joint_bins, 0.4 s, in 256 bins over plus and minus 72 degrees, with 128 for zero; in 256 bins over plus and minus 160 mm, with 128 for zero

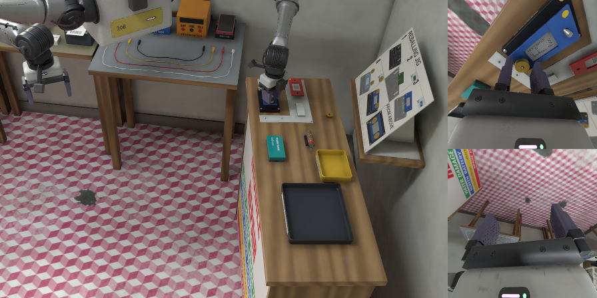R joints -18 111 30 109 113 -91 -138, 416 -445 299, 4 2 -100, -24 -97 -3, 94. L joints 100 49 -116 98 -86 71 -128, 540 297 63, 0 0 -100, -9 100 0, 34. Torso joints 315. Base. Camera 1622 -723 1262, -56 43 -71, 56 83 5

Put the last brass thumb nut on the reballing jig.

128 128 128 128 128 128 128 255 129 128 129 113 134 132 159 98 128 128 128 128
